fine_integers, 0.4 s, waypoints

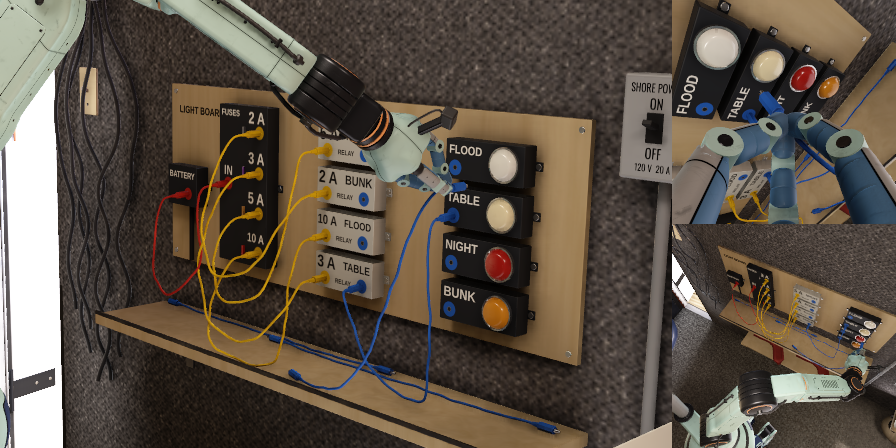R 599 -259 375, 85 16 -50, -49 -10 -87, 0, tips 0 -3 147, 4 5 149, -7 3 148. Base. Camera -320 -1475 583, 52 84 -18, 85 -52 2
59919,-25893,37495,-17076,14001,-8120,0,0,-276,14737,367,539,14855,-686,324,14826,0,0,0

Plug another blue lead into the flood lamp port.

60759,-18520,39114,-17611,12592,-7518,7280,0,3890,10755,-4126,-2404,8503,4060,-2296,8571,-6,-1,2
